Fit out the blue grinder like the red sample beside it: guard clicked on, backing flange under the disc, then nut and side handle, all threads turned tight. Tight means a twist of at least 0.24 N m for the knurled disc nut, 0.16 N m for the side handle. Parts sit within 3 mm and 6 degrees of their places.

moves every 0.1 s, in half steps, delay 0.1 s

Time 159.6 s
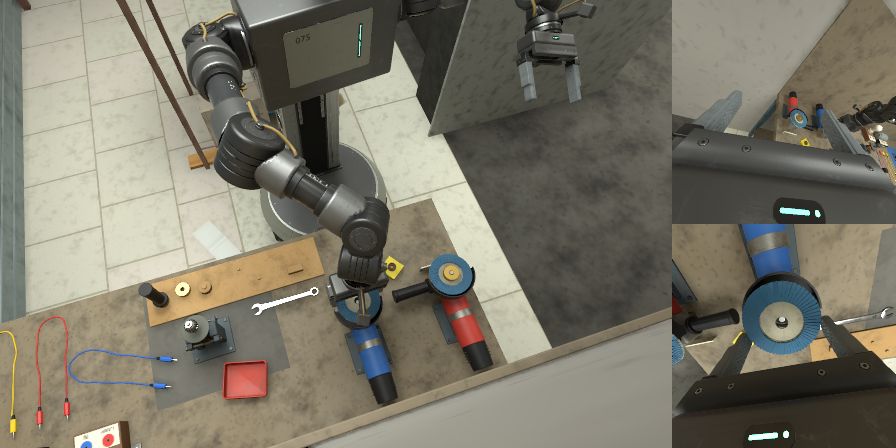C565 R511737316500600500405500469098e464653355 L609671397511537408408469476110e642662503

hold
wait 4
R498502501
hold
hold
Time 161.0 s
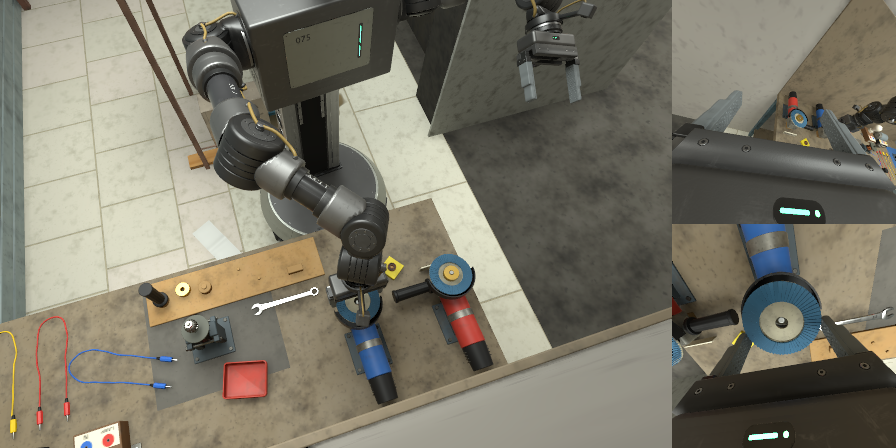C565 R511738315500600499405500469098e463653354 L609671397511537408408469476110e642662503

R500522500
R500522500
R500518500
R500514500
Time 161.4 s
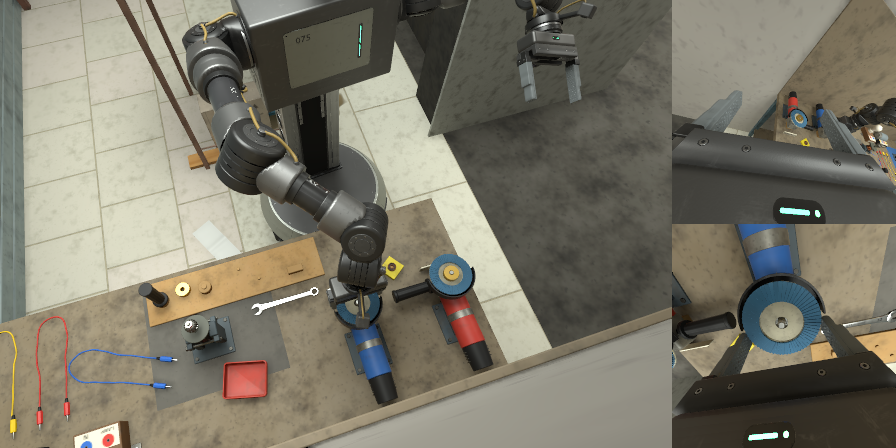C565 R511742315500600500405500469098e463656354 L609671397511537408408469476110e642662503

R500512500
hold
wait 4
R498504501502500499513
hold
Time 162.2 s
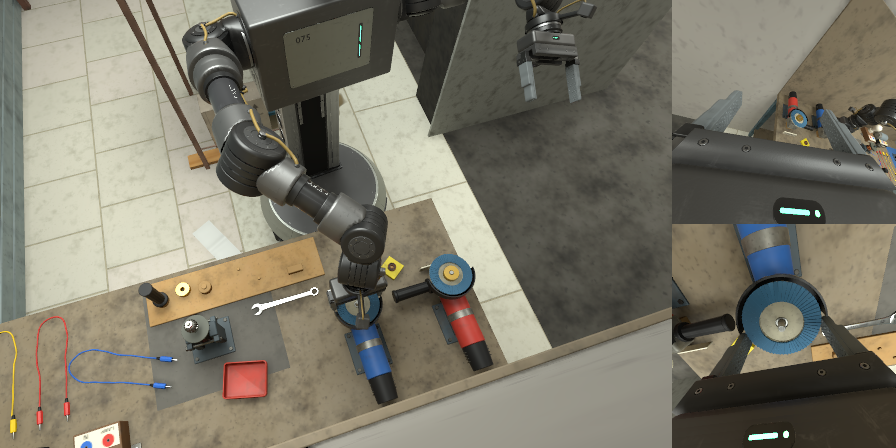C565 R511743315500600499405500469098e464657353 L609671397511537408408469476110e642662503

hold
hold
R500494500
R498478501500502500500
